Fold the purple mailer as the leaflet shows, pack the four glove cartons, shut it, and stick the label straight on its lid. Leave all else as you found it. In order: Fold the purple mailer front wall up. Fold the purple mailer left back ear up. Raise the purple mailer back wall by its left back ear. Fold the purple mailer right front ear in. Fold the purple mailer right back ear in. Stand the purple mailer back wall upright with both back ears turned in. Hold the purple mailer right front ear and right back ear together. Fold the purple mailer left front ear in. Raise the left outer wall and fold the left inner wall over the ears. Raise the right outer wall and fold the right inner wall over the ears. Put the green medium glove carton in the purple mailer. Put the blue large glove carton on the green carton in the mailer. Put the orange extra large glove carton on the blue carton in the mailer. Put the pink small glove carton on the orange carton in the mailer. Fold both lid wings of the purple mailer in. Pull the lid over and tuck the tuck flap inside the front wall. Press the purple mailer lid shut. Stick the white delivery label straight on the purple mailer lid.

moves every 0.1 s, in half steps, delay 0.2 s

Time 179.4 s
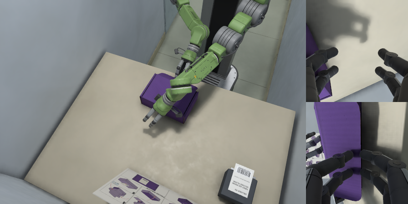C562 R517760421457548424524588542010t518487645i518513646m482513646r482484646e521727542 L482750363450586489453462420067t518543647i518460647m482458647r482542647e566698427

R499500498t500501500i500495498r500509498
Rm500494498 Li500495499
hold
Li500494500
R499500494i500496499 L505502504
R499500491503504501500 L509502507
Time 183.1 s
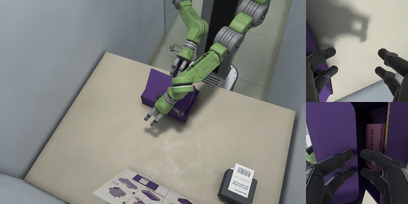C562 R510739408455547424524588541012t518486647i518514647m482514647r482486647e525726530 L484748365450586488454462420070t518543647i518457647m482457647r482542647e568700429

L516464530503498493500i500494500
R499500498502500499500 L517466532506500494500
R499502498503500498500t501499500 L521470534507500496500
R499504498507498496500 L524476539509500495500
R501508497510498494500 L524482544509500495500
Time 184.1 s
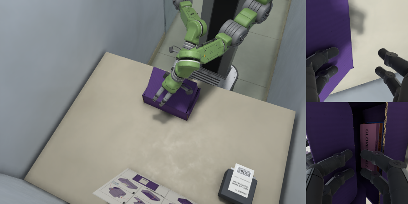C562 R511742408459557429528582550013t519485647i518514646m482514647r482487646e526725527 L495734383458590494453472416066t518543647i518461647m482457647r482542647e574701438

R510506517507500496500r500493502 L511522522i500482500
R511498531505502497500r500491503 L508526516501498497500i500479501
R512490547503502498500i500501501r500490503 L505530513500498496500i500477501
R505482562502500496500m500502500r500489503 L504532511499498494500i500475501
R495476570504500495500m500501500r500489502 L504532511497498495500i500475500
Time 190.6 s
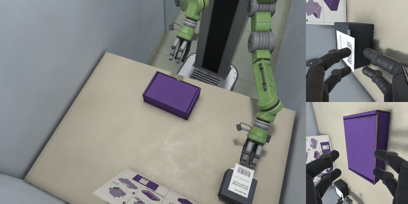C562 R513723425464570438534572560059t519463647i518537647m482537647r482462647e526721528 L579751309464550421521587545020t518518646i518482646m482482646r482518646e608715436

L493498488
hold
L499498503
hold
Lt500498500i500502500m500502500r500498500
Lt500495500i500504500m500505500r500495500
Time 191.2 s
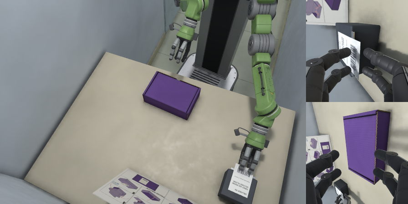C562 R513723425464569438534572560059t519463647i518537647m482537647r482462647e526721528 L577752304464550421520587545020t518518646i518482646m482482646r482518646e606713431

Li500505500
Lt500495500i500505500m500505500r500495500
Lt500495500i500505500m500505500r500495500
Lt500495500i500505500m500505500r500495500
Lt500495500i500505500m500505500r500495500
Lt500495500i500505500m500505500r500495500
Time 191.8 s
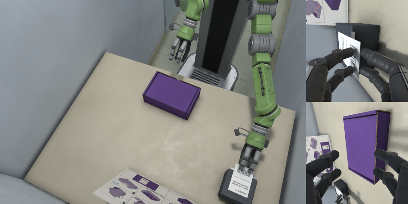C562 R513723425464569438534572560059t519463647i518537647m482537647r482462647e526721528 L577752304464550421520587545007t518511646i518488646m482488647r482512647e606713430

Lt500498500i500505500m500505500r500495500
Lt500497498i500506497m500506497r500495497
Lt500492496i500512494m500512494r500489494
Lt500488494i500516491m500517491r500484491
Lt500489495
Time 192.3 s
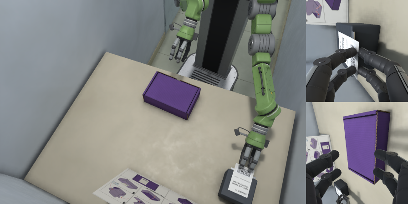C562 R513723425464569438534572560059t519463647i518537647m482537647r482462647e526721528 L577751304464550421520587545000t518507647i518492647m482492647r482508647e606713431

Lm500516492
L499498503r500486493
L500492504
L500482504
L500468504500500500500
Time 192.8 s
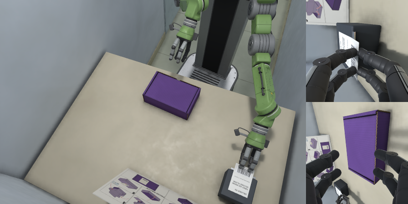C562 R513723425464569438534572560059t519463647i518537647m482537647r482462647e526721528 L577751304464549421520587545000t518506646i518493646m482493646r482506646e606713430

L501452506497500502500
L502440508492500502500
L502434508490500503500
L501436506489500504500
L500440504490500506500
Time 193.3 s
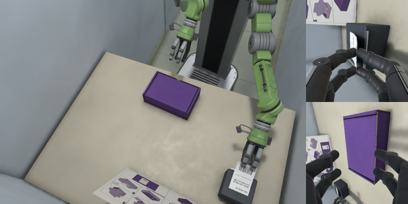C562 R513723425464569438534572560059t519463647i518537647m482537647r482462647e526721528 L577742305464547420519588543000t518505646i518493646m482494646r482505645e607712432

L501460502
hold
Lr500488495
hold
R498498501 L495496508
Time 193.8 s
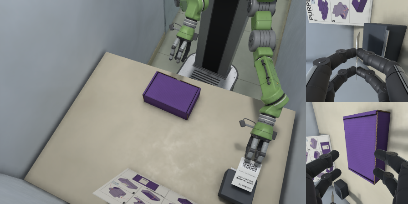C562 R513723425464570438534572560059t519463647i518537647m482537647r482462647e526721528 L577730305462541417516591538000t518505646i518493646m482494646r482505645e607711434

R486496488503494498500 L472486535497502502500
R471492475507490496500 L448478566
R465490472507488496500 L434476581497504502500
R465488472508486498500 L433474582495504503500
R466490471510486497500 L433476582496504505500
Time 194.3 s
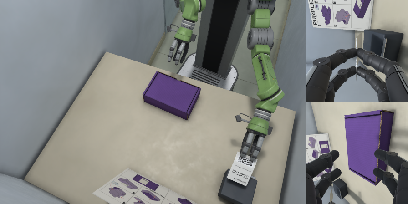C562 R510722421467572438533570564059t519463647i518537647m482537647r482462647e526720525 L572728312461540417516592536000t518505646i518493646m482494646r482505645e606712441

R468490470507488496500 L433478580496504505500
R468490470507488496500 L433482580
R469488472508488498500 L433484582497504502500
R470488474508490498500 L433486582
R470490474506490499500 L433490582498504501500
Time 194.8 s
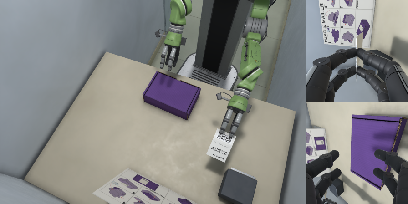C562 R502720413478577441527563573059t519463647i518537647m482537647r482462647e524716512 L554722334458536416514593533000t518505646i518493646m482494646r482505645e605714458

R470490474506490499500 L433490582498506501500
R473490474506490499500 L433490582
R473490474506488499500 L433490580498504501500
R473490474508488498500 L433492580498504501500
R472490473508490498500 L435496583497504502500
